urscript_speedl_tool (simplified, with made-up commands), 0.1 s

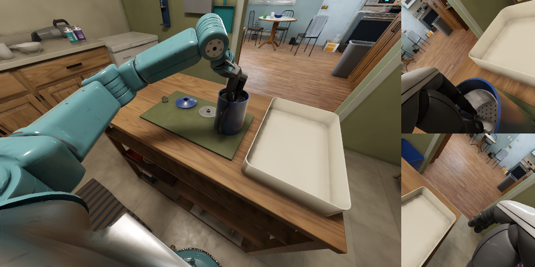R 360 33 144, 0 100 0, 50 0 87, 96, tips 15 -12 123, 21 106 124, 4 106 125. L 115 264 420, 1 100 1, -76 1 -65, 2, tips 16 -34 124, 16 -56 126, 7 -45 63. Camera 1246, 0 72 69, 100 0 0

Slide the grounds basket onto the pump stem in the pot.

right: speedl(in_tool([0.000, 0.000, 0.000, 0.00, 0.00, 0.00]), a=5)
right: rq_move(0)
right: set_thumb([0.000, 0.000, 0.000])
right: set_index([0.000, 0.000, 0.000])
right: set_middle([0.000, 0.000, 0.000])
left: speedl(in_tool([0.000, 0.000, 0.000, 0.00, 0.00, 0.00]), a=5)
left: rq_move(242)
left: set_thumb([-0.002, 0.019, 0.000])
left: set_index([-0.001, -0.019, 0.002])
left: set_middle([0.000, 0.000, 0.000])
